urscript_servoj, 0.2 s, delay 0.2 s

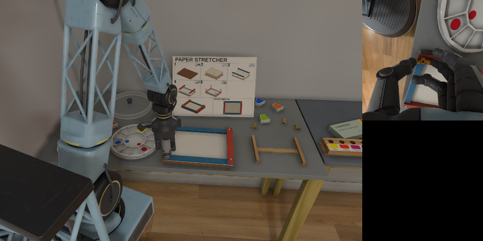R joints -2 17 -4 140 2 23 -36, 468 -14 68, 0 0 -100, 85 53 0, 35, tips 0 -27 177, 30 32 178, 0 31 181, -30 -14 148. Torso joints 448. Base. Camera -247 -398 864, 72 32 -62, 40 -92 0
servoj([-0.0302, 0.3000, -0.0661, 2.4407, 0.0370, 0.4013, -0.6238])
rq_move(196)
set_thumb([0.000, -0.027, 0.177])
set_index([0.030, 0.032, 0.178])
set_middle([0.000, 0.031, 0.181])
set_ring([-0.030, -0.014, 0.148])
set_torso([0.448])
set_base([0.000, 0.000, 0.0000])

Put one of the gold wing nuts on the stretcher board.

servoj([-0.0331, 0.2983, -0.0658, 2.4354, 0.0369, 0.4079, -0.6206])
rq_move(178)
set_thumb([0.000, -0.037, 0.176])
set_index([0.030, 0.040, 0.178])
set_middle([0.000, 0.034, 0.179])
set_ring([-0.030, 0.014, 0.171])
set_base([0.000, 0.000, 0.0002])
